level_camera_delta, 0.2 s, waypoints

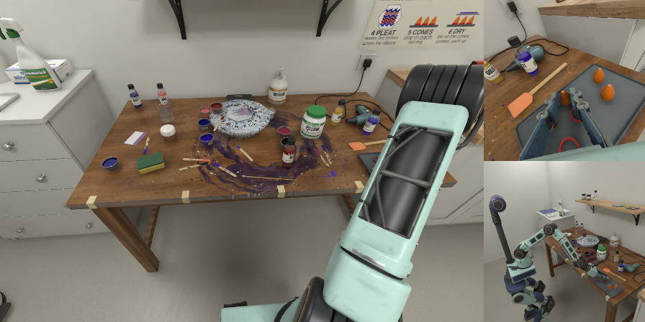R 595 575 615, 37 57 73, 90 -1 -44, 24. Base. Head -4 45. Camera 615, 0 71 71, 100 0 0

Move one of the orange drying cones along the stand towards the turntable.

R500491500500500500497
